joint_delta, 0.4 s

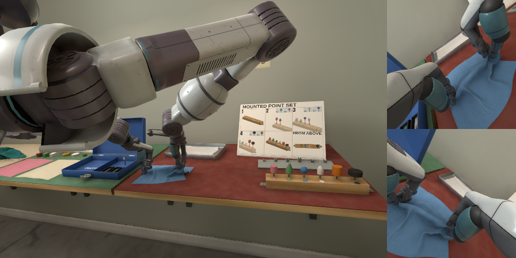R joints -35 120 29 133 32 -53 99, 579 -282 52, 0 0 -100, 100 -6 0, 0, tips 21 42 153, 28 60 154, 6 58 153. L joints 99 26 -98 118 35 -76 81, 593 -112 25, 0 0 -100, -94 35 0, 0, tips 19 -46 153, 30 -62 155, 5 -60 154. Torso joints 476. Base. Camera -324 -478 412, 97 12 -21, 11 -99 -9

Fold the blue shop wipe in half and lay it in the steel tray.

R542493497514548481487500t504524491i501484492m500495497 L534501526521551461506500t505474490i498519492m501508496 T502 B500500500
